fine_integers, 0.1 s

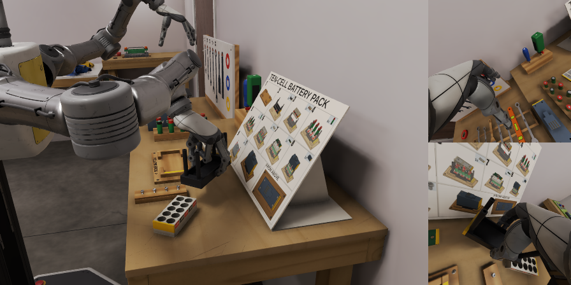R 556 -266 79, 1 1 -100, 73 -68 0, 54, tips 12 13 134, 26 84 135, 7 84 136, -11 47 60. L 560 367 326, 0 0 -100, -100 0 0, 104, tips 9 10 133, 25 -112 135, 6 -113 135, -11 -113 131. Base. Camera 419 -1038 448, 18 91 -36, 98 -21 -2
55634,-26573,7888,-28762,-12569,-182,5435,1246,1328,13403,2587,8352,13544,663,8414,13552,-1070,4692,6026,55996,36741,32555,22206,-22182,-29,10370,877,990,13309,2491,-11246,13485,646,-11256,13531,-1139,-11326,13128,0,0,0

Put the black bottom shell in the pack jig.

55071,-25135,8644,-29833,-9949,-7,3905,1241,2700,13263,2526,7683,13461,641,7896,13445,-1068,4627,6058,55990,36752,32581,22206,-22188,1,10370,877,990,13309,2491,-11246,13485,646,-11257,13531,-1140,-11326,13128,-19,3,3
